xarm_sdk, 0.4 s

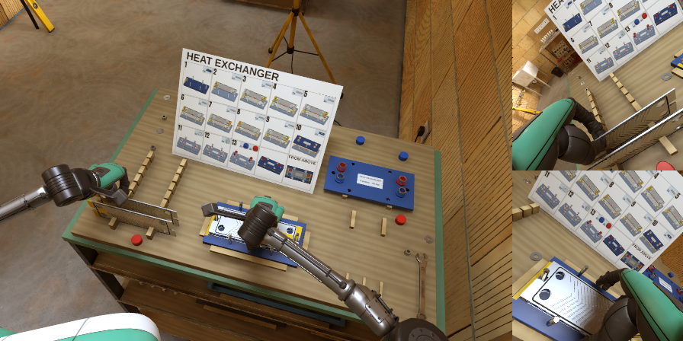R 517 -76 71, -4 4 -100, 100 0 -4, 89, tips 15 -4 124, 24 100 125, 6 100 125, -10 41 61, -22 40 56. L 488 257 104, 0 0 -100, -100 -1 0, 0, tips 15 -40 123, 21 -52 125, 8 -52 124, -10 -40 64, -21 -39 57. Base. Camera 85 -162 907, 58 13 -81, 26 -97 4
right.set_servo_cartesian([516.5, -75.8, 71.4, -177.7, -2.4, 89.7])
right.set_gripper_position(790)
right.move_thumb(15.1, -3.8, 124.1)
right.move_index(24.0, 100.4, 125.4)
right.move_middle(6.1, 100.4, 124.8)
right.move_ring(-9.6, 41.2, 61.2)
right.move_little(-21.6, 40.1, 56.2)
left.set_servo_cartesian([488.0, 257.5, 104.1, -179.9, 0.2, -89.6])
left.set_gripper_position(0)
left.move_thumb(15.2, -40.1, 123.3)
left.move_index(20.9, -52.1, 125.1)
left.move_middle(8.3, -52.1, 124.2)
left.move_ring(-9.6, -40.5, 63.6)
left.move_little(-20.9, -39.1, 57.1)
base.move(0.0, 0.0, 0.0)

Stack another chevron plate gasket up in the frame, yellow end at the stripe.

right.set_servo_cartesian([501.0, -58.5, 134.7, -192.8, -1.1, 90.2])
right.set_gripper_position(791)
right.move_thumb(15.2, -4.4, 124.1)
right.move_index(23.8, 98.8, 125.4)
right.move_middle(6.1, 100.2, 124.8)
right.move_ring(-9.5, 41.1, 64.1)
right.move_little(-21.5, 40.2, 57.8)
left.set_servo_cartesian([502.4, 252.0, 171.9, -182.2, -0.2, -89.6])
left.move_thumb(20.2, -72.8, 105.1)
left.move_index(18.9, -33.2, 116.3)
left.move_middle(4.7, -36.9, 115.5)
left.move_ring(-9.6, -40.5, 60.1)
left.move_little(-20.9, -39.6, 54.3)
base.move(-0.1, 0.1, 0.0)
